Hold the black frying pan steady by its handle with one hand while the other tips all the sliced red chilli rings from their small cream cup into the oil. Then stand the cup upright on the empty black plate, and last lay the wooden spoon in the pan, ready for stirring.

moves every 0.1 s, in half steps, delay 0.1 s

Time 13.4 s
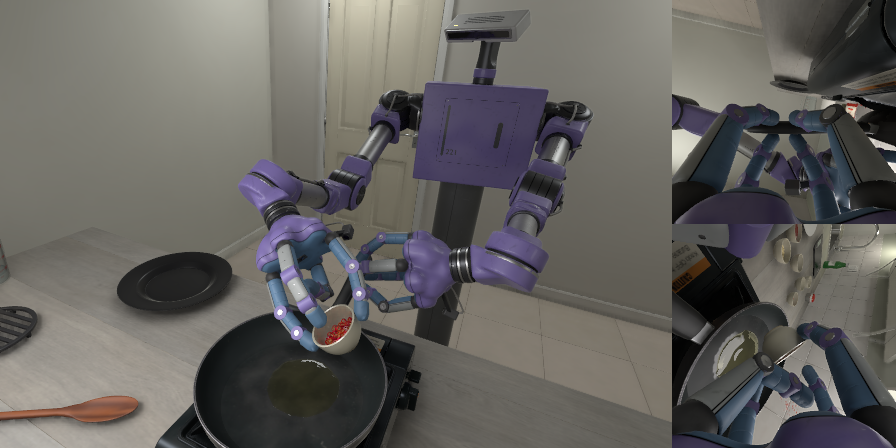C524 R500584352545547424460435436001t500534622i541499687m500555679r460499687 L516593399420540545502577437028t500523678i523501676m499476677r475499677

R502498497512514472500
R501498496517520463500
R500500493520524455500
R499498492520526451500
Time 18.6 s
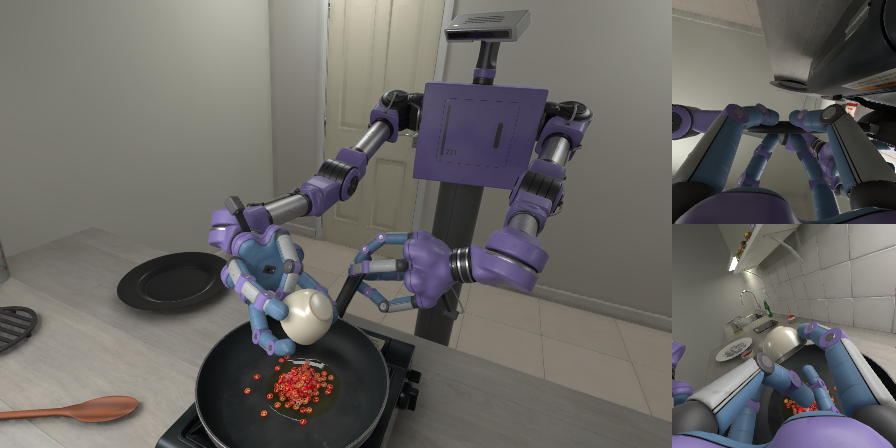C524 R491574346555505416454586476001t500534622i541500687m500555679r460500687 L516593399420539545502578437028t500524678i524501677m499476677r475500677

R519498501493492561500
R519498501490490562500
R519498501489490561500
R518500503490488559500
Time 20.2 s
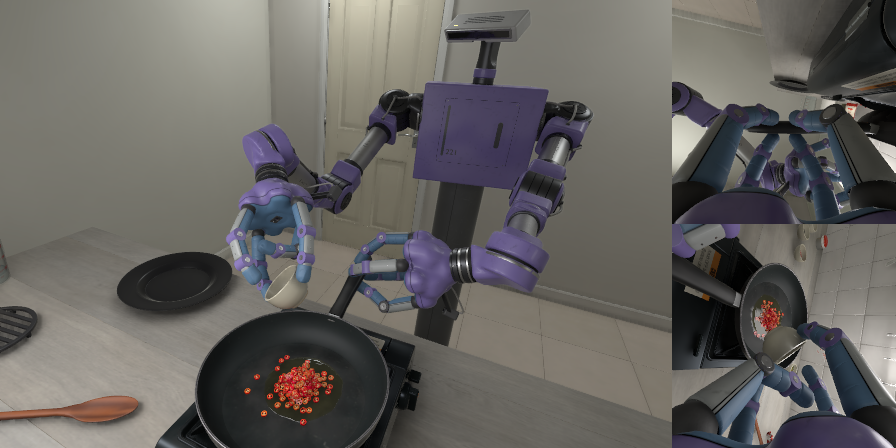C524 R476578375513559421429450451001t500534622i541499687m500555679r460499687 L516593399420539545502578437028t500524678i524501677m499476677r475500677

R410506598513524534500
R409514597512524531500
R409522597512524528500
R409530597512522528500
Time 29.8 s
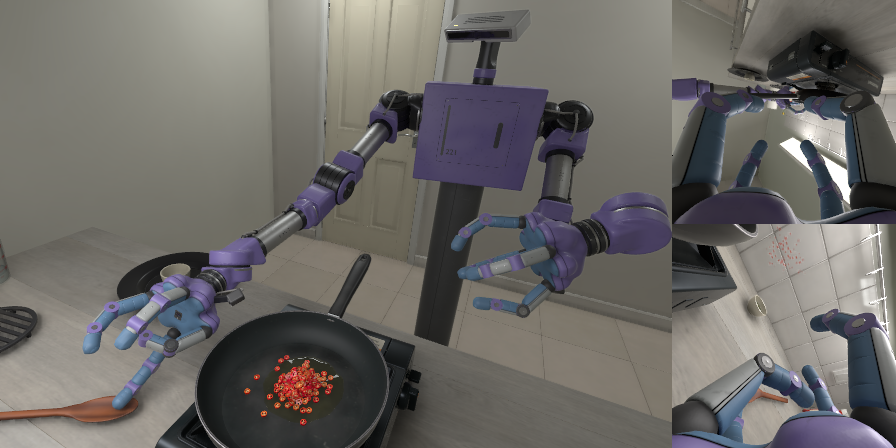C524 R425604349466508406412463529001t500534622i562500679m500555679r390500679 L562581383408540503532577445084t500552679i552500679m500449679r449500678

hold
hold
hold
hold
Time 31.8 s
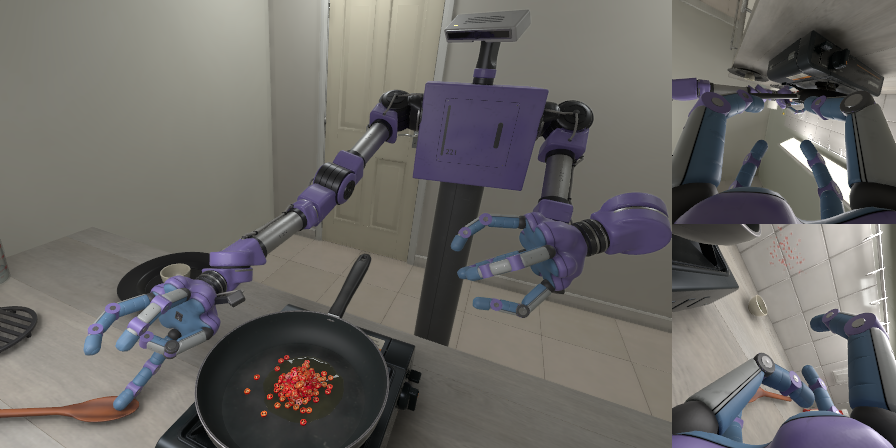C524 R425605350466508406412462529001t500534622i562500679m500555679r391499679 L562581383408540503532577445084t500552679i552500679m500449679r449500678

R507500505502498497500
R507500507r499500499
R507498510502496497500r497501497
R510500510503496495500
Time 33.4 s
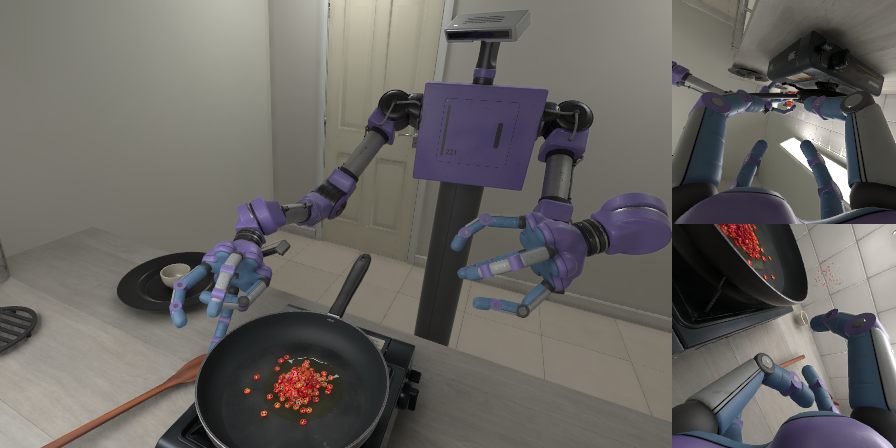C524 R456605377491538408402479500001t500535622i562500679m500555679r389503677 L562581383408540503532577445084t500552679i552500679m500449679r449500678

R559500542505492493500r495500499
R549500535503494495500r500496501
R539502528r505493503
R529502521r506491504
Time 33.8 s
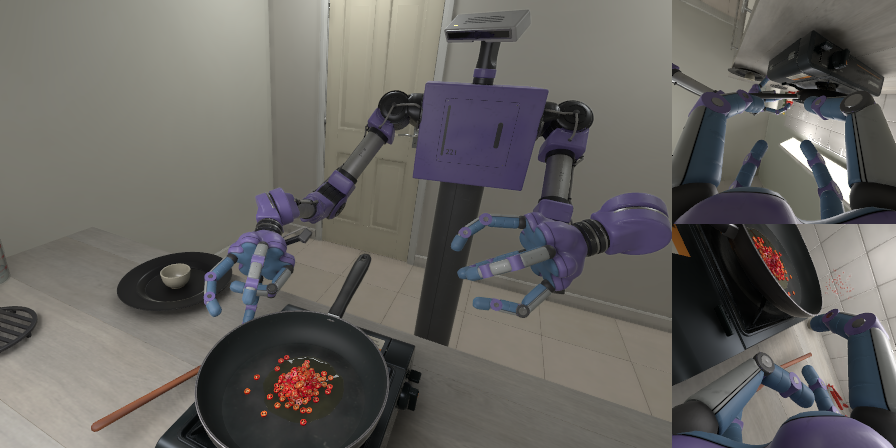C524 R464605383494540409402481497001t500534622i562500679m500555679r390500679 L562581383408540503532577445084t500552679i552500679m500449679r449500678

R521494512r506492503
R509476504r502496501
R490462500507498500500r498503499
R467452501517494504500r496506498
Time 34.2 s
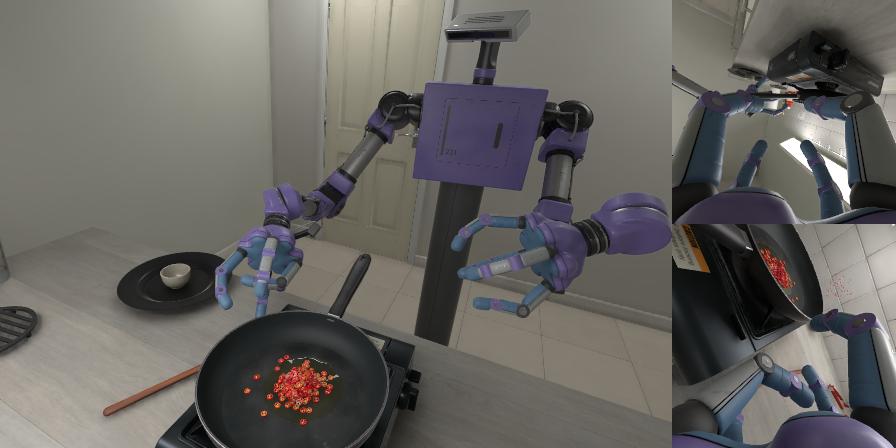C524 R465600385495543410402480496001t500535622i562500679m500555679r393496681 L562581383408540503532577445084t500552679i552500679m500449679r449500678

R442464503529492508500r496505498
R420492505541490512500r498503499
R409518504550488513500
R404534503551488514500r499501499
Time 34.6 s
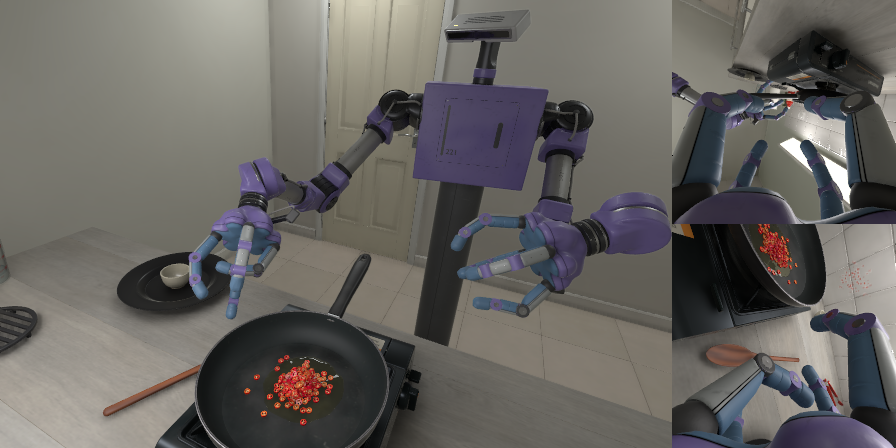C524 R451599386497563423404476483001t500534622i562500679m500555679r391500679 L562581383408540503532577445084t500552679i552500679m500449679r449500678

R412540503548490515500
R424542503542492513500
R442536503535494510500
R459528503524496507500
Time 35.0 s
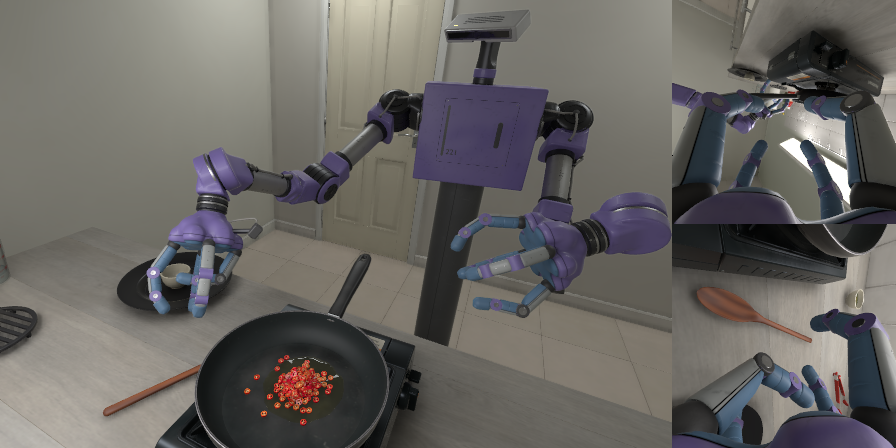C524 R434609387496584446409475468001t500535622i562500679m500555679r390500679 L562581383408540503532577445084t500552679i552500679m500449679r449500678

R477516501515498506500
R490508500
hold
hold
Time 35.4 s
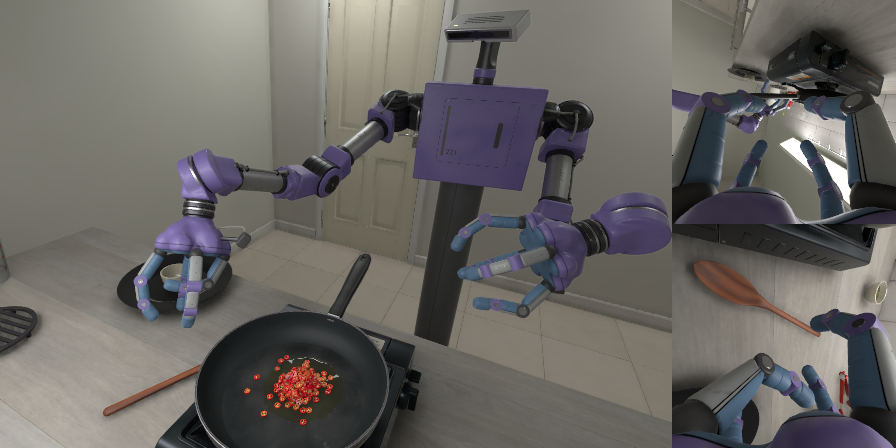C524 R432610388495586450409475466001t500534622i562500679m500555679r390500679 L562581383408540503532577445084t500552679i552500679m500449679r449500678

hold
Ri490500500m500512500r502500499
Ri491500501m500516502r516500505
Ri491500500m500516501r516500504
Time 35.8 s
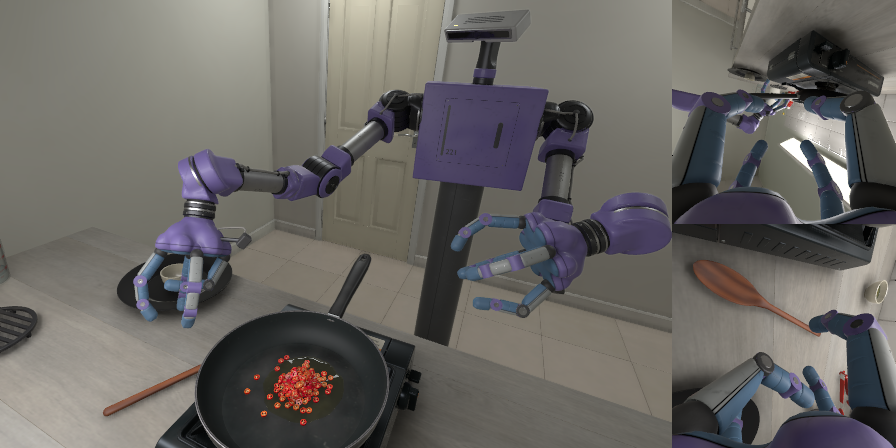C524 R432610388494586450409474466010t500535622i556500679m500564680r395500679 L562581383408540503532577445084t500552679i552500679m500449679r449500678

Ri490500500m500516500r515500504
Ri490500499m500516499r517500503
Ri491500500m500516499r517500503
Rm500516498r517500502
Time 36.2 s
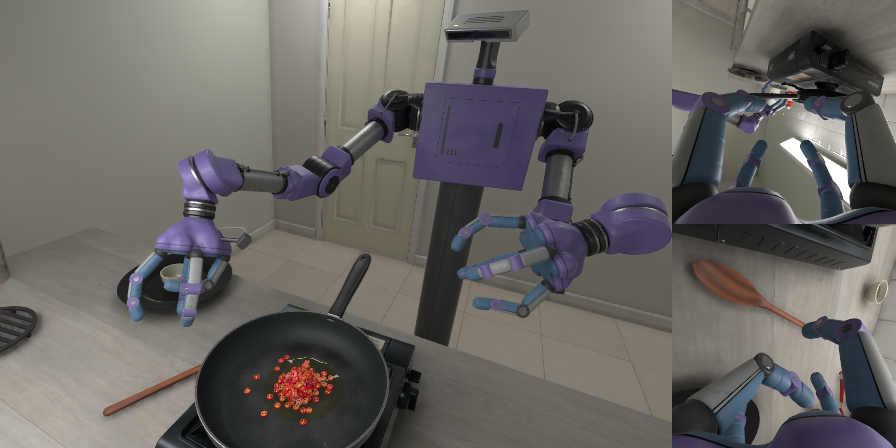C524 R432610387494586450409474466032t500535622i544500679m500586680r419500685 L562581383408540503532577445084t500552679i552500679m500449679r449500678

Rm500516497r517500501
Rm500516497r517500500
Rm500516495r517500499
Rm500516495r516500499
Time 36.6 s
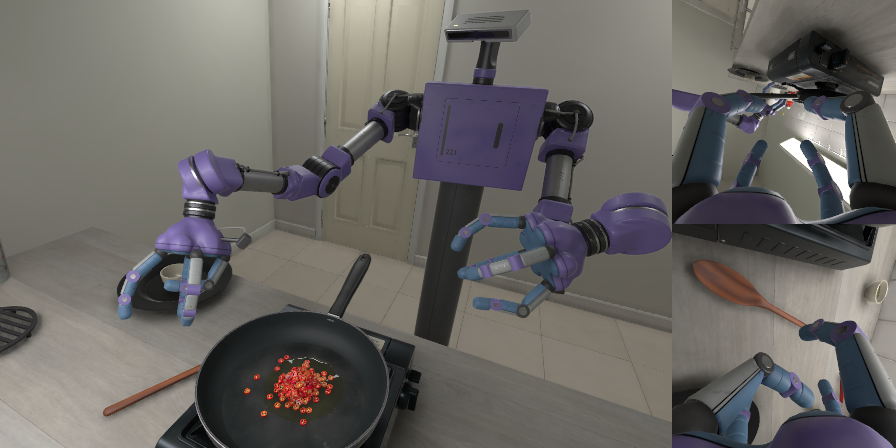C524 R432610387494586450409474466050t500534622i542500679m500604676r438500685 L562581383408540503532577445084t500552679i552500679m500449679r449500678

Rm500516494r516500497
Rm500515493r515500497
R502504497500498500500m500515493r513500498
R505512493500494500500m500511495r511500499
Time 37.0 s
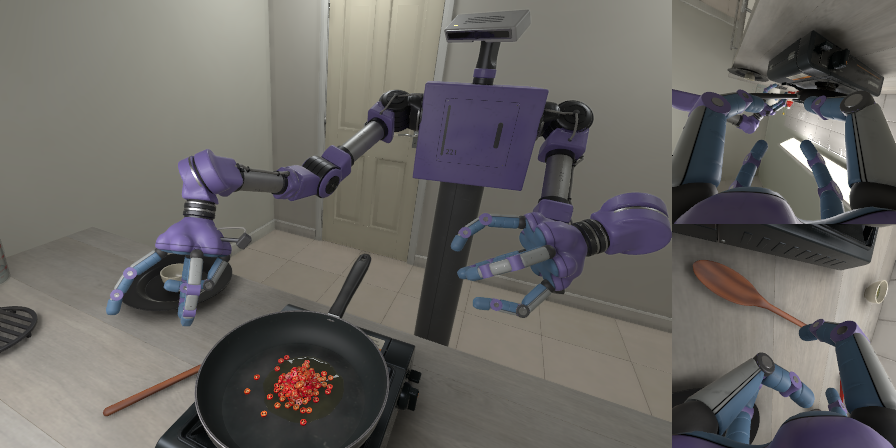C524 R432611387495586450410474465072t500535622i542500679m500626667r458500682 L562581383408540503532577445084t500552679i552500679m500449679r449500678

R508524489500490500500m500508497r511500499
R510536483499486502500m500506497r511500498
R512546479499482502500m500506497r512500497
R515554476499480502500m500506497r512500497
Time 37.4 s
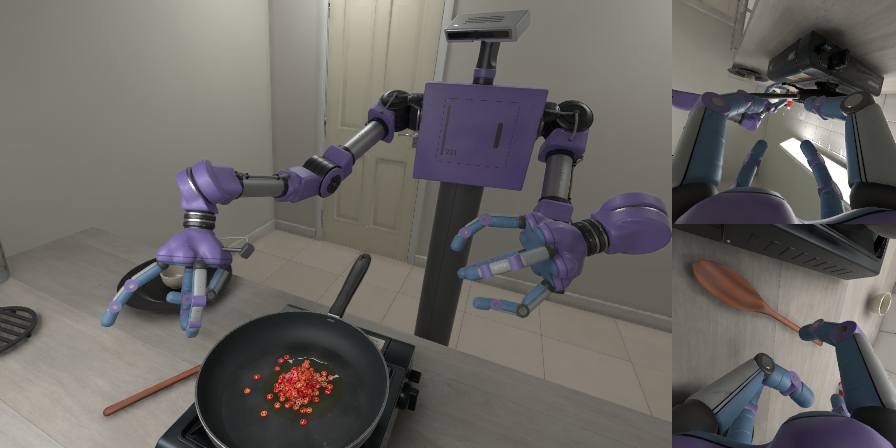C524 R434618384499586449413474457079t500534622i542500679m500633664r470500680 L562581383408540503532577445084t500552679i552500679m500449679r449500678

R516558477502482501500m500505498r511500497
R514556480502486501500m500504498r511500497
R508546489499490502500r511500496
R503536495r511500495
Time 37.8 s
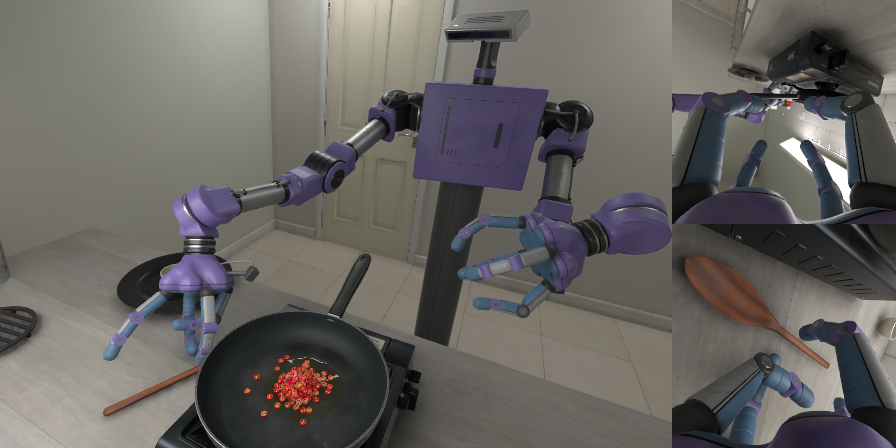C524 R437629380504586450419473448084t500535622i542500679m500639662r484500676 L562581383408540503532577445084t500552679i552500679m500449679r449500678

R502528497r511500495
R502520497r510499496
R501516498r506499498
R501512498
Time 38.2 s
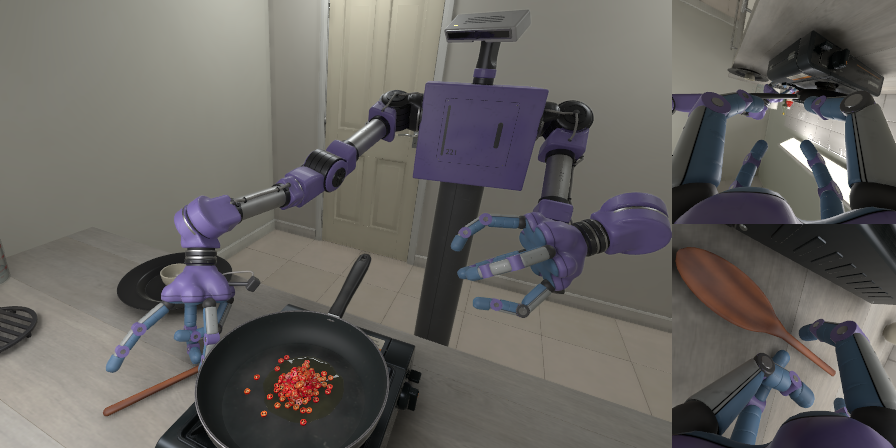C524 R437633380504586449419473448085t500534622i542500679m500639661r500501668 L562581383408540503532577445084t500552679i552500679m500449679r449500678

R503508495
R507506493
R507506493
hold
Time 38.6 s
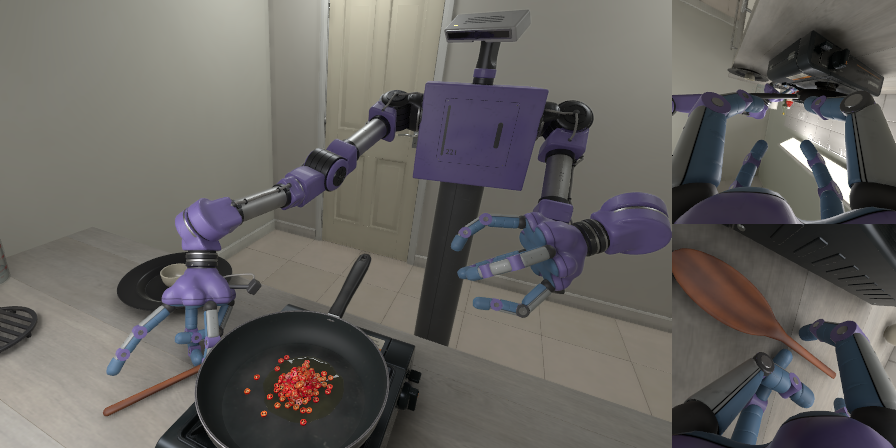C524 R438633379504586449419473448085t500534622i542500679m500639661r502501667 L562581383408540503532577445084t500552679i552500679m500449679r449500678

hold
hold
Ri493500501
hold
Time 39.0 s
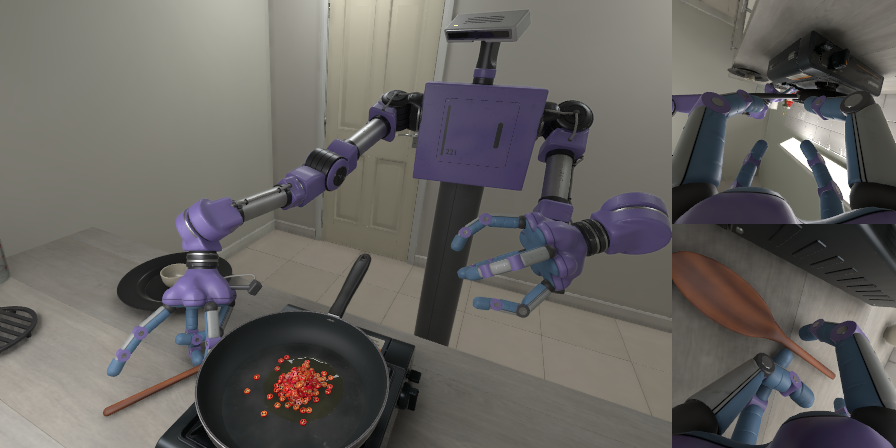C524 R438633379504586449419473448085t500535622i539500680m500639661r502501667 L562581383408540503532577445084t500552679i552500679m500449679r449500678

Ri485500495
Ri485500494
Ri486500494
Ri486499493
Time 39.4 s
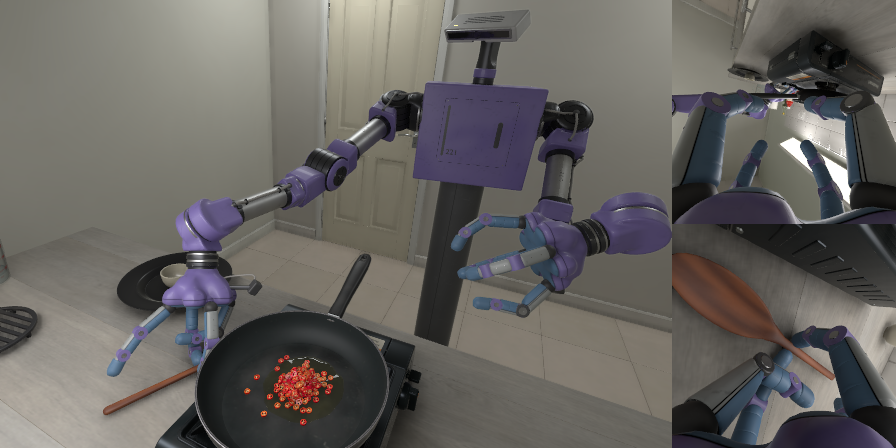C524 R438633378504586449419473448085t500534622i526500676m500639661r501501667 L562581383408540503532577445084t500552679i552500679m500449679r449500678

Ri486499493
hold
Rr499499501
Ri489499494
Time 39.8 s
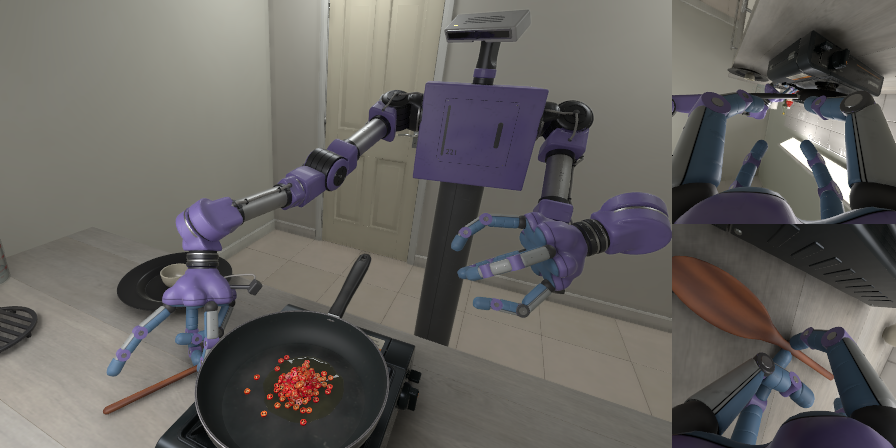C524 R439633378504586449419473448085t500535622i525500675m500639661r501501668 L562581383408540503532577445084t500552679i552500679m500449679r449500678

hold
hold
hold
hold
